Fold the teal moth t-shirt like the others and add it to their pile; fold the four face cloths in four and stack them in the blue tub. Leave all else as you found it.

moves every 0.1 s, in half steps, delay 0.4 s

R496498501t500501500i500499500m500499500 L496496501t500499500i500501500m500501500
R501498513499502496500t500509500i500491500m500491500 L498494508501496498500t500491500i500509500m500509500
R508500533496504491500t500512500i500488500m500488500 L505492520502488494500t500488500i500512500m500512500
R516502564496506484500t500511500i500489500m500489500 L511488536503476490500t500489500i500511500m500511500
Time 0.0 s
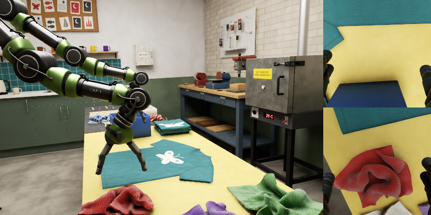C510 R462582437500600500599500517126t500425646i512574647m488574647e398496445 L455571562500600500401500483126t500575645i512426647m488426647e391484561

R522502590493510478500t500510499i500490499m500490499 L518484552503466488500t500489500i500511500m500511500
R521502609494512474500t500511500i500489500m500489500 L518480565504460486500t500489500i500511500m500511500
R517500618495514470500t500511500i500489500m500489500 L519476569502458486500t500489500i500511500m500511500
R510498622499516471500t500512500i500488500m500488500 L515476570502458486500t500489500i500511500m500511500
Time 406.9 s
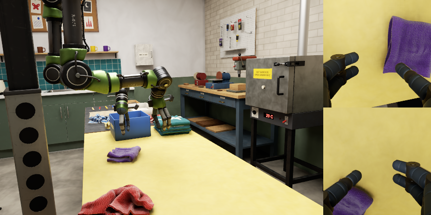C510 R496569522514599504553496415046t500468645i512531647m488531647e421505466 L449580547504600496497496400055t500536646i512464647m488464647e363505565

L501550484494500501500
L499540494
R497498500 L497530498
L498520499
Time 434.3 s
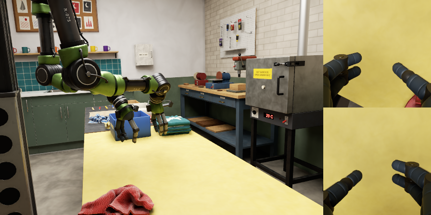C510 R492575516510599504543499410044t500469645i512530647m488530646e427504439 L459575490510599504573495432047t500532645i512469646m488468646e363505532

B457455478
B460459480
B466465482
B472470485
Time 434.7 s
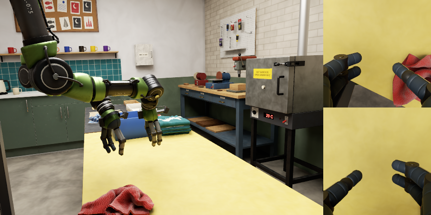C510 R486575484510599503537499407044t500469645i512530647m488530646e418504416 L451575460510599504569496428047t500532645i512469646m488468646e359505512

B478477489
B485484493
B493492496
hold
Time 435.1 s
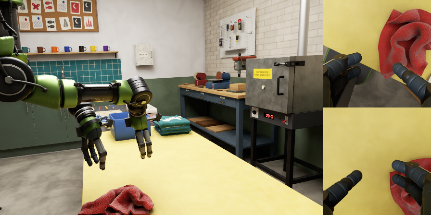C510 R477575451510599503531500405044t500469645i512530647m488530646e405504386 L441575429510599503564496423047t500532645i512469646m488468646e352505486

hold
hold
hold
hold
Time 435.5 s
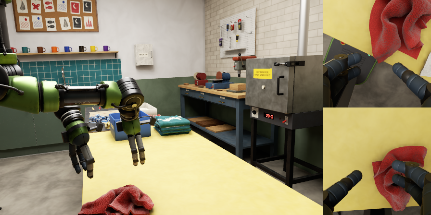C510 R474575442510599503529500404044t500469645i512530647m488530646e402504380 L438575420510599503563496422047t500532645i512469646m488468646e350505480

Ri500498499 L494498498
R494502498501504498500t500509500i500494499m500491500 L491498507
R496506500501510498500t500511500m500490500 L486498520
R490510503501516498500t500507500i500495500m500495500 L476500534
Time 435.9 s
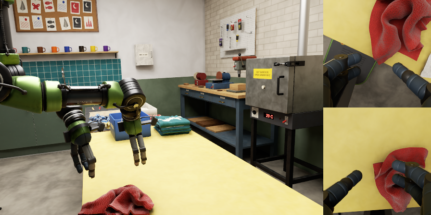C510 R475575443510599502529499404044t500469645i512530647m488530646e402504380 L439575422510599502563495422047t500532645i512469646m488468646e351505480

R488512502501520498500t500504500i500496500m500495500 L468500543
R485514500501524496500t500502500i500496500 L461500549
R485514500501524496500i500496500 L460498551
R483514500500526496500t500503500i500498500 L460498551
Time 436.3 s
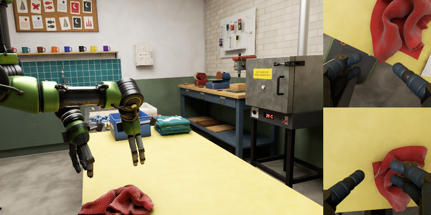C510 R475576442511599502526499403031t500477645i512526646m488523646e400504379 L437575423510599503563496422047t500532645i512469646m488468646e348505482

R483516500500526496500t500509497i500494498m500494498 L462498552502500501500
R483518500500526496500t500501500i500499500m500499500 L462500552
R483520500502524494500t500498501m500501501 L464500552
R479524498500524494500m500503501 L464500552
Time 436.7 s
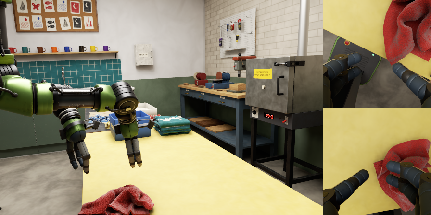C510 R472578443513599501513500401024t500479645i512521646m488520646e397505377 L431575431510599502563495422047t500532645i512469646m488468646e340504486

R478526496500524494500 L466498553
R474528494498524493500 L468498554
R474530494499524491500 L470500555
R475530497499524491500 L470500555
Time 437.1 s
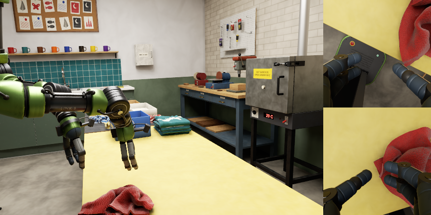C510 R470582442515599499498499400021t500481645i512519646m488518647e393505375 L425575440510599503563496422047t500532645i512469646m488468646e331501488

R476534495499524491500 L470500555
R479540494500522494500 L471500551
R483546493500518494500 L476498544
R494548493500512496500 L484498528
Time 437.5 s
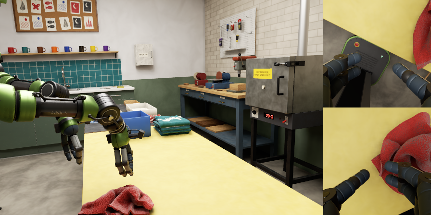C510 R467586442518598496485499401023t500480646i512520646m488520647e390505374 L420575448510599503563496422047t500532645i512469646m488468646e325499488

R503544493
R509536495
R509528495
hold
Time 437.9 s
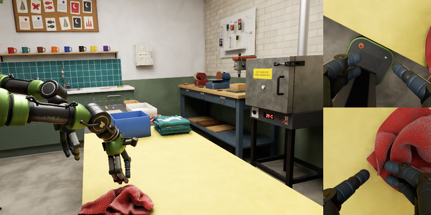C510 R463593441522597493472500404023t500480646i512520646m488520647e389505372 L416575457510599503563496422047t500532645i512469646m488468646e317497484

L498500499
hold
L498500499501500498500
hold
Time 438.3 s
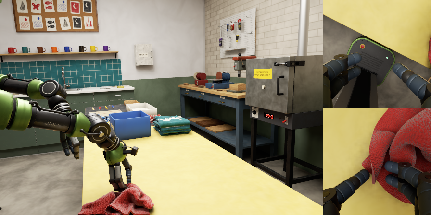C510 R464599440523597492470500405023t500480646i512520646m488520647e391505374 L415575459510599503563496422047t500532645i512469646m488468646e316496483

hold
R500500500
Rt500506500i500496501m500495500
hold
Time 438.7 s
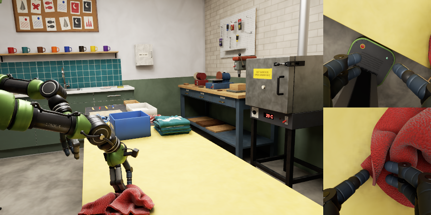C510 R464600440523597492470500405023t500480646i512520646m488520647e391505375 L415575459510599503563496422047t500532645i512469646m488468646e316496483

Ri500496500m500495500
Rt500506500i500494500m500495500
Rt500506500i500494500m500495500
Rt500506500m500495500
Rt500506500i500494500m500495500
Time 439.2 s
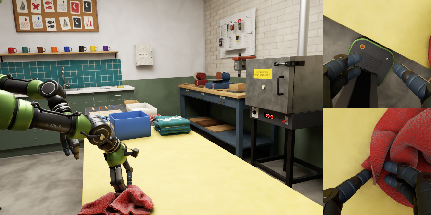C510 R465600440523597492470500405017t500484646i512518647m488517647e391505375 L415575459511599503563496422047t500532645i512469646m488468646e316496483

Rt500506500i500494500m500495500
Rt500506500i500494500m500495500
Rt500507499i500493499m500494500
Rt500503498i500491498m500493499
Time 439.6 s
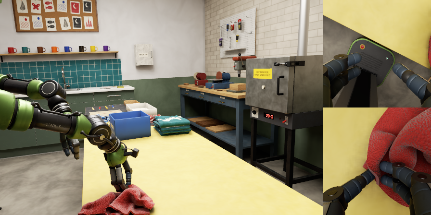C510 R465600440523597492470500405005t500490646i512512647m488511647e391505375 L415575459511599503563496422047t500532645i512469646m488468646e316496483

Ri500493498m500492499
Rt500510496i500492497m500493497
Rt500521490i500486493m500487493
Rt500529483i500479488m500481488
Rt500531481i500476487m500478488
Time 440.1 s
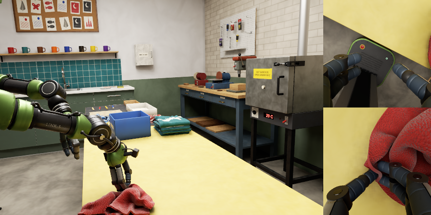C510 R465600440523597492470500405000t500493647i512509649m488508648e391505375 L415575459511599503563496422047t500532645i512469646m488468646e316496483

hold
Rt500529482m500480489
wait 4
R499500502
hold
hold
hold
R502488501501498503500
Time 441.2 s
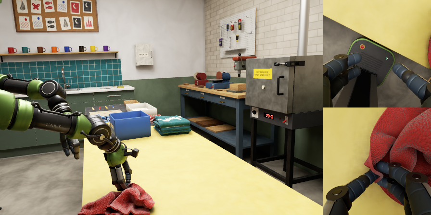C510 R465600440523597492470500405000t500494646i512508648m488505647e391505375 L415575459511599503563496422047t500532645i512469646m488468646e316496483

R505476504503496503500
R510460508506492507500 L501498498
R515452510507488509500 L503498497
R526452517507486509500 L506498491
R535460525505486509500 L507500488
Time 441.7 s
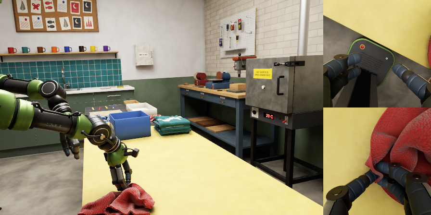C510 R465600440522597493470500405000t500494646i512508648m488505647e392505375 L415575459511599503563496422047t500532645i512469646m488468646e316496483

R544474530506486507500 L510500485
R547484534506486507500 L512500481
R549490534506486507500 L515500478
R549492534504486506500 L517500474
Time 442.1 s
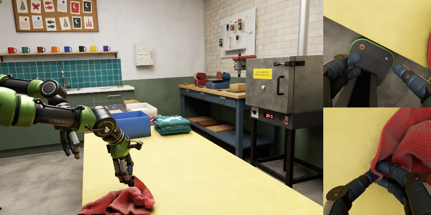C510 R467593442518598497476502403000t500494646i512508648m488504647e392505375 L416575459511599503563496422047t500532645i512469646m488468646e316497483

R547496534503488503500 L523500468
R542500530501490503500 L529502460500502500500
R536504527500492500500 L534502453
R532506521500492500500 L534502451500504500500
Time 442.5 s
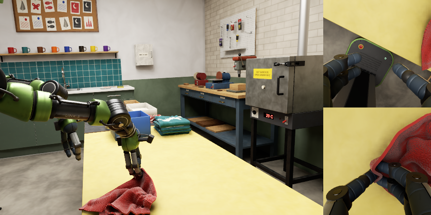C510 R476590449514599502485504401000t500494646i512508648m488504647e402504382 L418575455511599503563496422047t500532645i512469646m488468646e320498485

R529506520500492500500 L535502449500504500500
R526506517500492500500 L537504450500504500500
R520506514 L535504449500504500500
R515504510500496500500 L537504450500504500500
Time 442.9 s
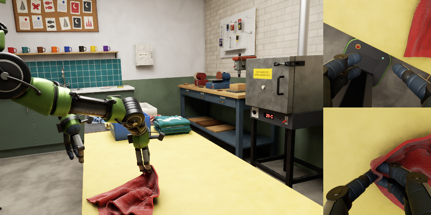C510 R483590454512599503490505401000t500494646i512508648m488504647e411501389 L423575449511599504562496422047t500532645i512469646m488468646e328501487

R509502506 L535504449500504500500
R505500504 L535502449500504500500
L532502452500504500500
R500500500 L528502457500504500500
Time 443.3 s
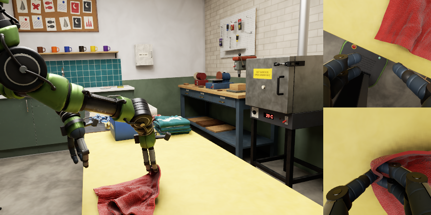C510 R487591457512599504494505400000t500494646i512508648m488504646e416499392 L429576442510599504560497420047t500532645i512469646m488468646e334503486

R498500499 L521502468
L516502476500502500500
L508502486
hold
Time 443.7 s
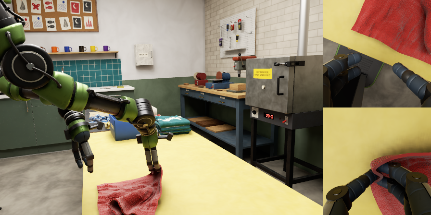C510 R489592458512599504495504400000t500494646i512508648m488504646e419497394 L435577433510599504559497419047t500532645i512469646m488468646e343504483

hold
hold
hold
hold
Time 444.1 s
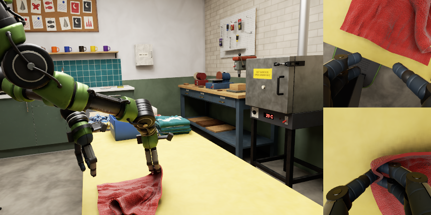C510 R489592458512599504495505400000t500494646i512508648m488504646e419497394 L439577429510599504557497418047t500532645i512469646m488468646e348505481

L497498501
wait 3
L500506511500504500500t500499500i500502500m500502500
L499512523499508502500t500495499i500503500m500503500
L500520539500514504500t500499500i500501500m500502500
L499524547500518506500t500494499i500504500m500504500
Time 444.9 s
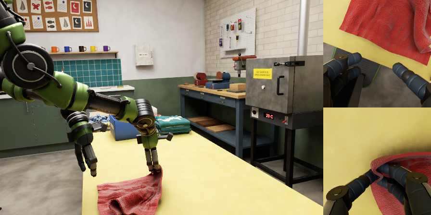C510 R489592458512599504495505400000t500494646i512508648m488504646e419497394 L439577429510599503557497418047t500532645i512469646m488468646e348505481

L501528552500520506500t500501501i500500501m500500501
L501528552500522506500
L502532555500522506500m500499500
L501532552500520506500i500499500
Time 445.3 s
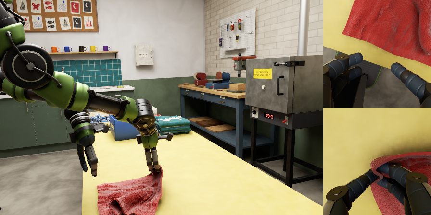C510 R489592458512599504495505400000t500494646i512508648m488504646e419497394 L439580434508600503552498414041t500529645i512471646m488471646e348505480

L501536552500518506500
L502538548500516506500
L504538545500514504500
L504534538500512504500
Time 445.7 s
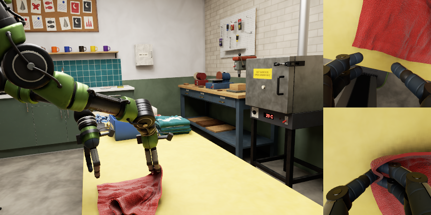C510 R489592458512599504495505400000t500494646i512508648m488504646e419497394 L439586443505600501541499409042t500530646i512471647m488471647e349505479

L503526529499510504500
L502518522
L499510513499504502500
hold
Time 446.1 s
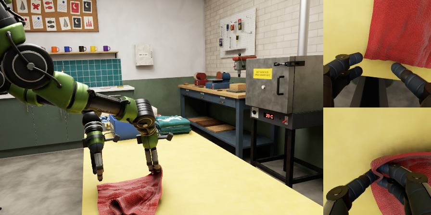C510 R489592458512599504495505400000t500494646i512508648m488504646e419497394 L440592450502600501533500406043t500530646i512470647m488471646e352505478

hold
hold
L499510497501504498500
L500520494501508498500
